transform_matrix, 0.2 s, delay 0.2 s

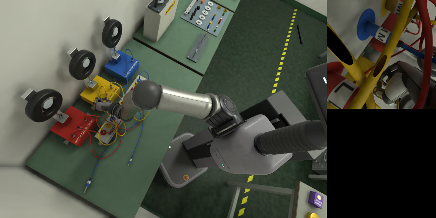R 434 -531 95, -11 -90 -41, 99 -14 4, 0, tips 15 29 90, 16 46 91, 6 37 54, -9 35 48. Base. Camera 428 -128 891, -31 -24 -92, -86 48 17
matrix: 0.097 0.990 -0.106 0.434 0.404 -0.137 -0.905 -0.531 -0.910 0.045 -0.413 0.095; gripper: 0.000; thumb: 0.015 0.029 0.090; index: 0.016 0.046 0.091; middle: 0.006 0.037 0.054; ring: -0.009 0.035 0.048
base: 0.000 0.000 0.000

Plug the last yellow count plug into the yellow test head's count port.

matrix: 0.101 0.989 -0.105 0.431 0.429 -0.138 -0.893 -0.531 -0.898 0.045 -0.438 0.073; thumb: 0.018 0.049 0.078; index: 0.020 0.029 0.078; middle: 0.006 0.038 0.053; ring: -0.009 0.036 0.047
